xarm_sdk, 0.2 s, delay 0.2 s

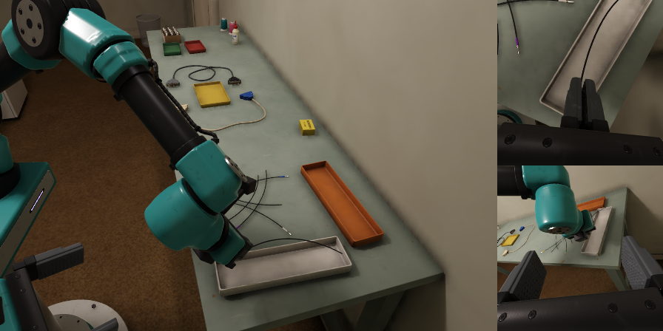R 492 -317 262, 79 59 -18, 54 -80 -27, 94. L 679 -135 101, 49 30 -82, 54 -84 1, 3. Camera 666 -550 644, 5 77 -64, 100 -5 1
right.set_servo_cartesian([492.3, -317.0, 261.7, -124.2, -70.9, -20.5])
right.set_gripper_position(850)
left.set_servo_cartesian([678.6, -135.5, 100.8, 179.1, -34.8, 33.0])
left.set_gripper_position(25)

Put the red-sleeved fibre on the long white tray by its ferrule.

right.set_servo_cartesian([492.2, -317.1, 261.8, -124.2, -70.9, -20.5])
left.set_servo_cartesian([677.8, -138.1, 58.9, 179.6, -34.4, 33.4])
left.set_gripper_position(1)
